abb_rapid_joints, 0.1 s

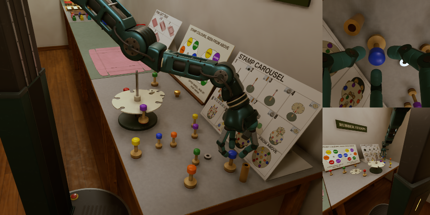R joints 23 43 42 -11 -47 -163, 611 -245 936, -1 0 -100, -81 58 1, 37, tips 0 -27 152, 24 14 153, -23 13 153. Torso joints 813. Base. Camera 365 -895 1451, 3 87 -49, 100 -2 2
MoveAbsJ [23.3,43.2,42.4,-10.7,-47.1,-163.2], vmax, fine, tool0;
g_MoveTo 37.0;
Set_thumb [0.0,-26.6,152.5];
Set_index [23.5,13.6,152.6];
Set_middle [-23.1,13.3,152.7];
Set_torso [812.9];
Set_base [0.0,0.0,0.0];

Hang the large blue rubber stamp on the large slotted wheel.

MoveAbsJ [23.3,43.7,39.4,-11.2,-44.6,-162.5], vmax, fine, tool0;
g_MoveTo 26.0;
Set_thumb [0.0,-22.3,152.5];
Set_index [18.5,10.6,152.6];
Set_middle [-18.5,10.6,152.7];
Set_base [-0.3,0.0,0.0];
